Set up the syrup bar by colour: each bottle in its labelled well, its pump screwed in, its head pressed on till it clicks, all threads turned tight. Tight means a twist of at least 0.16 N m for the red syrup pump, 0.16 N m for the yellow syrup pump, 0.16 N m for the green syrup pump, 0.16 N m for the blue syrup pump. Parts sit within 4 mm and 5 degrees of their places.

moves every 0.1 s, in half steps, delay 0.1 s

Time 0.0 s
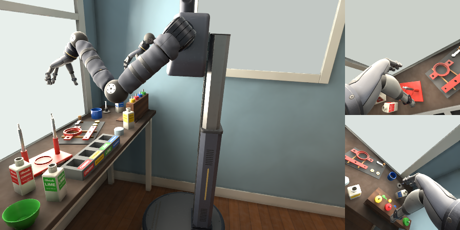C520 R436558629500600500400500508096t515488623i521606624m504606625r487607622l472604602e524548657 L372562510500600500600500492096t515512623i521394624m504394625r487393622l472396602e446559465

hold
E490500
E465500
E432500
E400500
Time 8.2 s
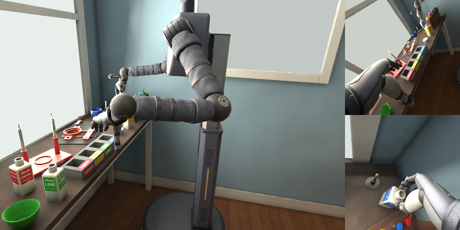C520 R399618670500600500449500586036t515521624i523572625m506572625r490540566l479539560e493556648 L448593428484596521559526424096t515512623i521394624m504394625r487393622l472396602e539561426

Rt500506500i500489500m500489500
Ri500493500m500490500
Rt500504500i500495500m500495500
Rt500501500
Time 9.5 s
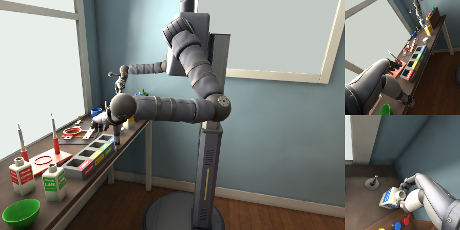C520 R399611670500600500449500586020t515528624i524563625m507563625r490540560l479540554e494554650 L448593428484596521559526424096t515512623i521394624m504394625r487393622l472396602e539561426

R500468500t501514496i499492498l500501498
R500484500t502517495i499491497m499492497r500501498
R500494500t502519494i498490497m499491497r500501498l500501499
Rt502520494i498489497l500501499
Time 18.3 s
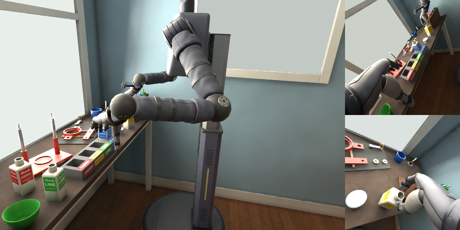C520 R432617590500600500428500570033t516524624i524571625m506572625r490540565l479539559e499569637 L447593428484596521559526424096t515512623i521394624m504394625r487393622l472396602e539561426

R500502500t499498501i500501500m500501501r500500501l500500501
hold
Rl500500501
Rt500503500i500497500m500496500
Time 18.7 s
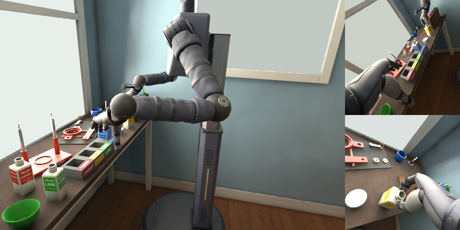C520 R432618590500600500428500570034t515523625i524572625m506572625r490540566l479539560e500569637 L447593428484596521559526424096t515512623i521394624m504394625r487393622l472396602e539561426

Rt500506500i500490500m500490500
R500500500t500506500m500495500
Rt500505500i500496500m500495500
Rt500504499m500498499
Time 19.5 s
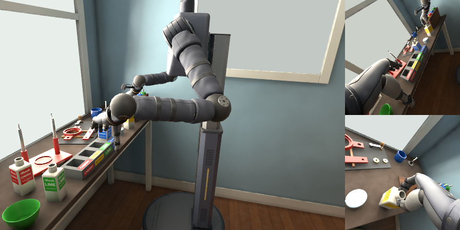C520 R432618590500600500428500570020t515530624i524564625m506565625r490540564l479540558e500569637 L447593428484596521559526424096t515512623i521394624m504394625r487393622l472396602e539561426

R500480500r500500497l500500498
R500456500t501514496r500500497l500500498
R500424500r500500497l500500498e478488510
R500406500e469484509
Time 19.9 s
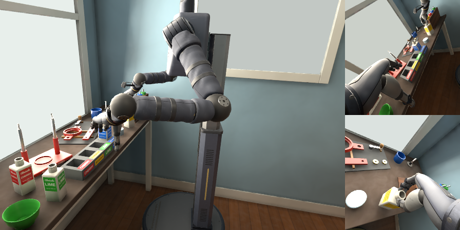C520 R432611590500600500428500570020t515529624i524564625m507564625r490540561l479540555e497567638 L447593428484596521559526424096t515512623i521394624m504394625r487393622l472396602e539561426

R500426500t502517495i498492498m499491497r500501497l500501498
R500458500t502519494i498491497l500501498
R500474500t503521493i498489497m499489496r500501498l500501498
R500474500r500501498l500501498
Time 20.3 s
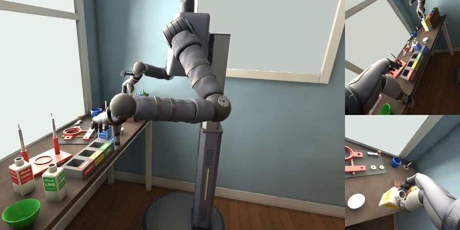C520 R432597590500600500428500570020t515529624i523564625m506564625r490541558l478541553e494566638 L447593428484596521559526424096t515512623i521394624m504394625r487393622l472396602e539561426

R500474500
R498474496500498500500t502521493m500490496r499501499e476484509
R495472490499496502500t501514496i499493498m500494498r499501499e435438537
R499474502500500500500e417400555
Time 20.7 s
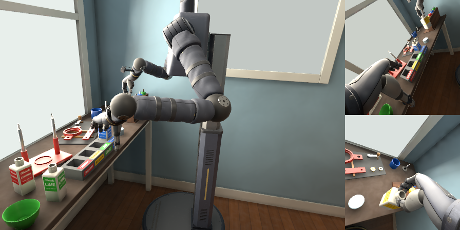C520 R432592589500600500427500569019t515529624i524564625m506564625r490542556l478542551e486560641 L448593428484596521559526424096t515512623i521394624m504394625r487393622l472396602e539561426

R503478511502504497500t502516495i499492497m500493497r500501499e441420539
R503472507499502497500t502519494i499491497m500491496r500501500e460442523
R503454499t502515496i499493498m500493497e450424521
R500440500e443404521
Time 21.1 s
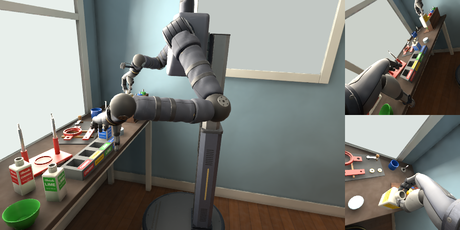C520 R432586589500600500428500569019t515529624i524564625m506564625r490543556l478542551e474543648 L447593429484597521559526424096t515512623i521394624m504394625r487393622l472396602e539561426

R500436500t502517495i498492497m500492497e448404513
R499442502t502519494i498490497m500491496e463420508
R499450502t502521493i498489496m500490496e475438503
R502470501t502516495i499492497m500492497e487464502
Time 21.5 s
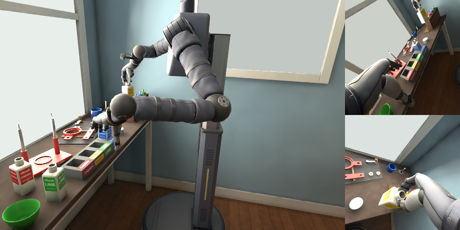C520 R432573590500600500428500569020t515529624i523564625m506564625r490543556l478542551e466526651 L447593428484596521559526424096t515512623i521394624m504394625r487393622l472396602e539561426

Rt502514496i499493498m500493498e496486500
hold
hold
hold
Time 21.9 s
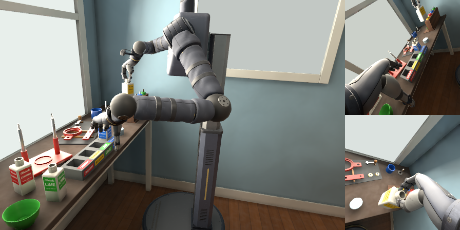C520 R433570590500600500428500569020t515529624i524564625m506564625r490543556l478542551e465524651 L448593428484596521559526424096t515512623i521394624m504394625r487393622l472396602e539561426

hold
R500498500 B500500502
B500500507
B500500517
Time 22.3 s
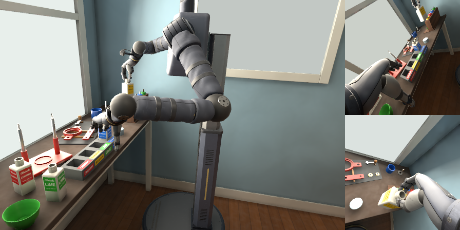C520 R432570589500600500428500569020t515529624i524564625m506564625r490543556l478542551e465524650 L448593428484596521559526424096t515512623i521394624m504394625r487393622l472396602e540561426

B500500529
R499500497 L501500498 B500500539
L502500497 B500500547
B500500555
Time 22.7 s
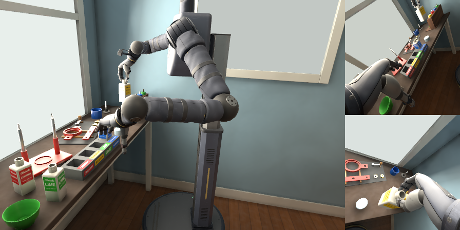C520 R427570580500600500422500562020t515529624i524564625m506564625r490543556l478542551e452524643 L458593421482597519566526430096t515512623i521394624m504394625r487393622l472396602e551561428

B500500562
L503500500 B500500568
R500500497 B500500573
B500500577
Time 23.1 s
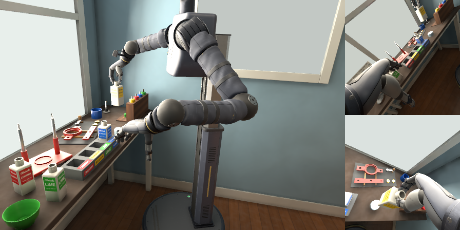C520 R419570560500600500411500546020t515529624i524564625m506564625r490543556l478542551e431524625 L480593410479597515578526444096t515512623i521394624m504394625r487393622l472396602e572560434

B500500580
B500500581
B500500580
B500500578
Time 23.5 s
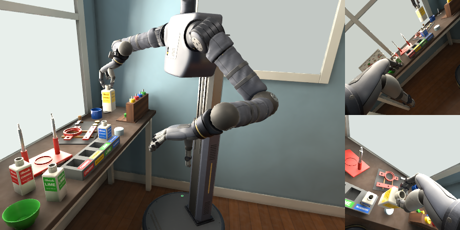C520 R416570533500600500403500523020t515529624i524564625m506564625r490543556l478542551e411524599 L511593402476596510590526464096t515512623i521394624m504394625r487393622l472396602e593561448

B500500575
B500500571
B500500566
B500500559
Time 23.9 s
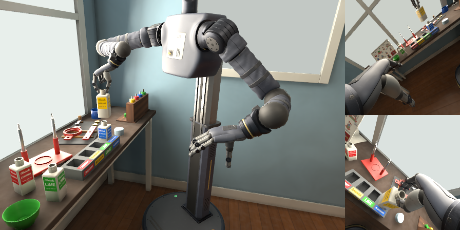C520 R418570508500600500400500501020t515529624i524564625m506564625r490543556l478542551e399524572 L540593401474596504595526485096t515512623i521394624m504394625r487393622l472396602e610561464

R500498502 B500500551
L498500500 B500500542
R498500502 B500500532
L498500500 B500500522
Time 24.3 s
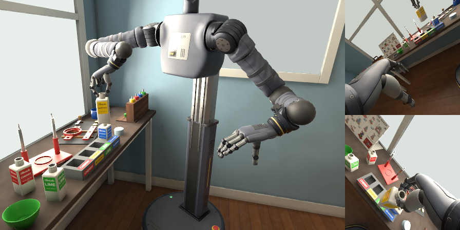C520 R423570492500600500401500487020t515529624i524564625m506564625r490543556l478542551e395524554 L558593404474596500596526499096t515512623i521394624m504394625r487393622l472396602e618561475

R498500502 B500500513
L496500500
hold
hold
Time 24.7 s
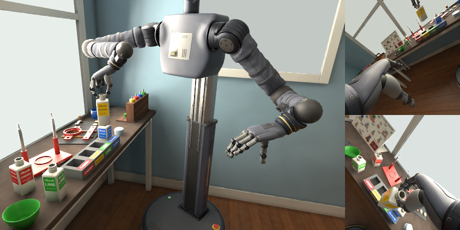C520 R424570489500600500401500483020t515529624i524564625m506564625r490543556l478542551e394524552 L562593405474596499596526502096t515512623i521394624m504394625r487393622l472396602e619561477

hold
Rt500514497i499492498m500492497
hold
hold
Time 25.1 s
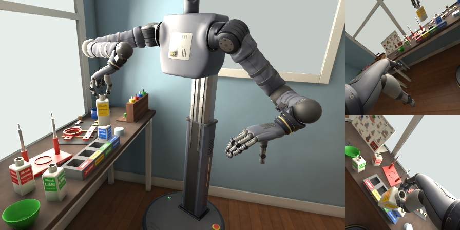C520 R424570489500600500401500483020t515529624i524564625m506564625r490543556l478542551e394524552 L562593405474596499596526502096t515512623i521394624m504394625r487393622l472396602e619561477

hold
R486514495500508500500t502515496e500494496
R469532487500520502500e497488488
R450554476502536502500e497480470
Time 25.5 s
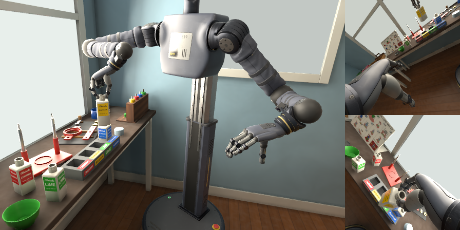C520 R422572488500600500401500488020t514529625i524563625m506564625r490543556l478542551e394523551 L562593405474596499596526502096t515512623i521394624m504394625r487393622l472396602e619561477

R433570470502548502500t503516495m500492496e500486460
R429574470502554502500e507510461
R437572473502550502500t503519494i498492497m499491496e511530465
R458570484500532502500t503521493i498490497m499490496e512534475
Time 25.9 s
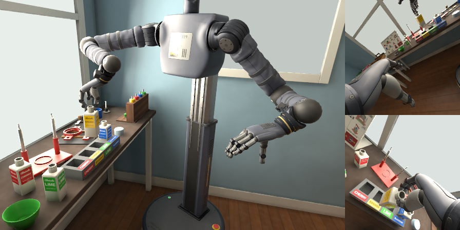C520 R408587482499600503403499523020t515529624i524563625m507564625r490543556l478542551e395524542 L562593405474597499596526502096t515512623i521394624m504394625r487393622l472396602e619561477

R479566492e511530487
R492556499t503521493e509524493
R498544500
R500524502t502517495i499491497m500491497
